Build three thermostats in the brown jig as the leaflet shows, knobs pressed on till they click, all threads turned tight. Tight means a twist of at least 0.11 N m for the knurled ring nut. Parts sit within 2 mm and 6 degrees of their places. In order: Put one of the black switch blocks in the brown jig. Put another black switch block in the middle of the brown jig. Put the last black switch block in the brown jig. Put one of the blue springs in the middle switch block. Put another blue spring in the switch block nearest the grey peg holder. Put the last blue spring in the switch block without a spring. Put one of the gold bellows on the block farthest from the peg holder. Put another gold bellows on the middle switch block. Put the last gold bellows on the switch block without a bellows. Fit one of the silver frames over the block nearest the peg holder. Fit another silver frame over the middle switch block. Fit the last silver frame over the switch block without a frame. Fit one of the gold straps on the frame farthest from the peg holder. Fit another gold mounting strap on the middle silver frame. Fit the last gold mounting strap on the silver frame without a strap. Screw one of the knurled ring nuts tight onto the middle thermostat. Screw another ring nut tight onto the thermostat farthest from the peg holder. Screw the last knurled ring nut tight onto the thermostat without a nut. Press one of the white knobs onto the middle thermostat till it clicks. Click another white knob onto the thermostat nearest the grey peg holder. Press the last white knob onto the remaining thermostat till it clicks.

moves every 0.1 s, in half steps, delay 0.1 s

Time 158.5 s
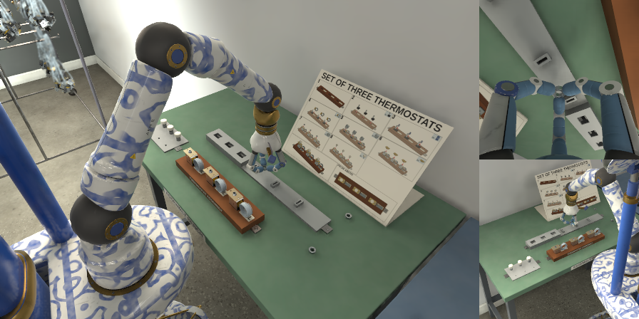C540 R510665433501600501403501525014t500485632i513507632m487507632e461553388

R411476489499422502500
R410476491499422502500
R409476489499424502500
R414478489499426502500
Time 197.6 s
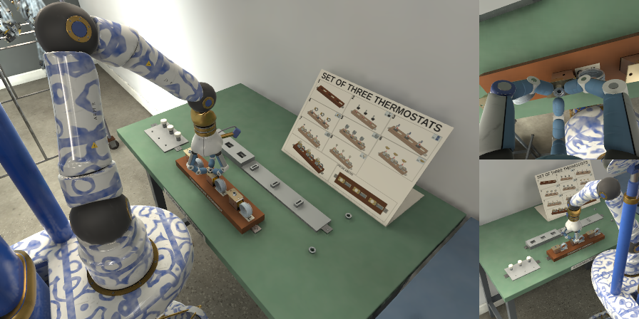C540 R474663428500600500489500401021t500482632i517508632m484508632e425547391

R501500498500464500500m499501501
R500498500500446500500m499501501
R500498500500436500500
R501500498500442500500
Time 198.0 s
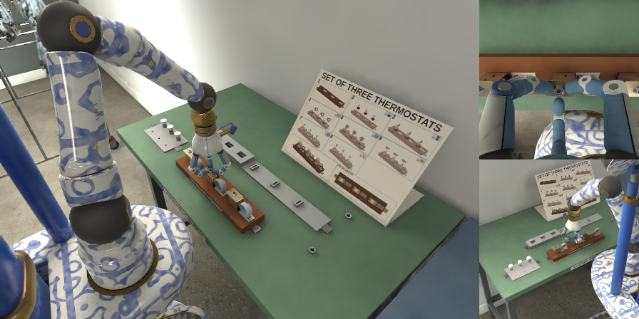C540 R474663427500600500526500403022t500481632i516509632m483509633e428546388

R501500498500454500500
R500498500500476500500
R500500500500492500500
hold
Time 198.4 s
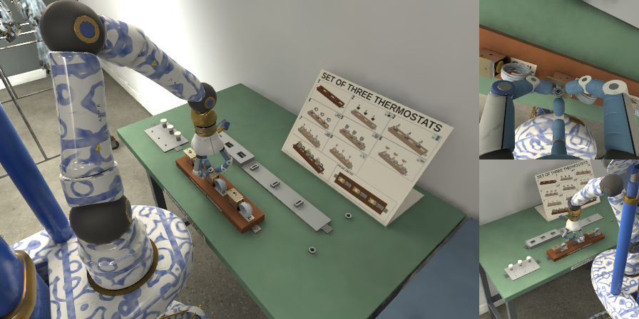C540 R474663427500600500546500411022t500481632i516509632m483509633e430546387

hold
Rt500503500i498499500m503499500
R498500499t500505500i496498500m505498500
Ri496498500
R500500500500504500500t500499500i496498500m504497500
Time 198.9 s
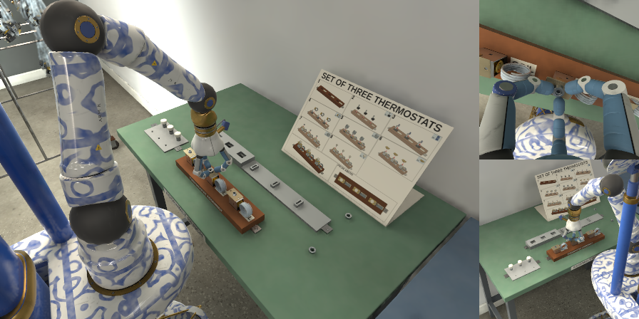C540 R474663427500600500546500411016t500484632i514508633m486508633e430546387

R500500500500518500500t500499500i499500499m501499499
R500500500500536500500t500509494i488493491m512493490
R500500500500554500500t500519486i478487479m522487478
R500500500502564501500t500522482i474485472m526485472
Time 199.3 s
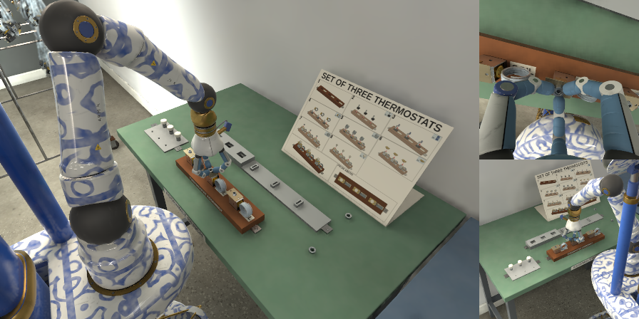C540 R474663427500600500528500404013t500485632i513507632m489507632e428546388

R500500500502558501500t500522482i472485471
R500500500500546500500i471486470m524483472e483506514
R500500500498526499500
Rt500522481
